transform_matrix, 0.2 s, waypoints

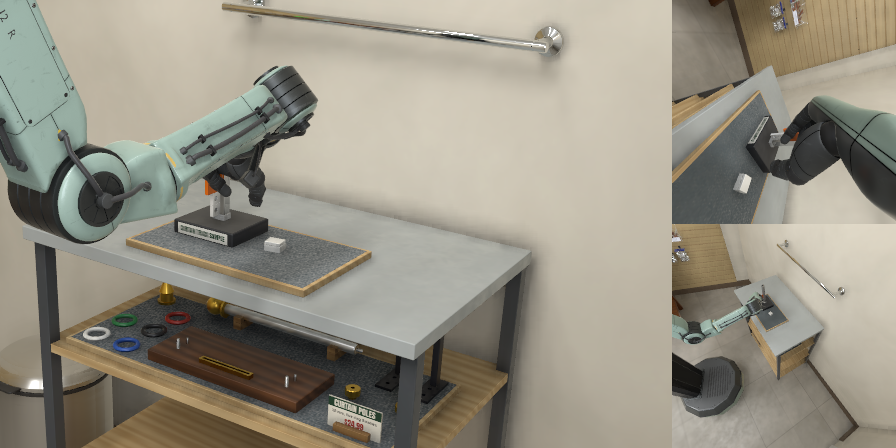R 600 324 111, 49 34 -80, -45 89 10, 20, tips 19 29 149, 20 83 151, 8 52 90, -14 48 79. Camera -107 -873 551, 56 76 -33, 81 -58 5
matrix: -0.748 -0.449 0.488 0.600 -0.311 0.888 0.340 0.324 -0.586 0.102 -0.804 0.111; gripper: 0.020; thumb: 0.019 0.029 0.149; index: 0.020 0.083 0.151; middle: 0.008 0.052 0.090; ring: -0.014 0.048 0.079

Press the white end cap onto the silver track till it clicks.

matrix: -0.723 -0.515 0.459 0.642 -0.390 0.854 0.343 0.297 -0.569 0.069 -0.819 0.077; gripper: 0.023; thumb: 0.019 0.026 0.149; index: 0.020 0.086 0.151
